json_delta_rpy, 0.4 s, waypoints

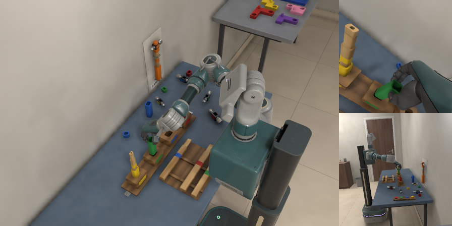R 456 -5 151, 1 1 -100, 100 5 1, 21, tips 16 31 124, 23 67 125, 6 67 125, -10 42 56, -22 41 51. Base. Camera -130 646 1304, 39 -54 -74, -83 -55 -4

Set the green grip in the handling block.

{"arm": {"position": {"x": 1.0, "y": -1.2, "z": -5.2}, "grip": 0.07, "thumb": {"thumb_x": 1.7, "thumb_y": 16.8, "thumb_z": -5.5}, "index": {"index_x": -0.9, "index_y": -8.8, "index_z": -1.7}, "middle": {"middle_x": -0.4, "middle_y": -8.9, "middle_z": -3.0}, "ring": {"ring_x": -0.1, "ring_y": 0.3, "ring_z": -0.1}, "little": {"little_x": 0.4, "little_y": 0.0, "little_z": -0.1}}, "base": {"forward": 0.0, "left": -0.1, "turn_left": 0.0}}
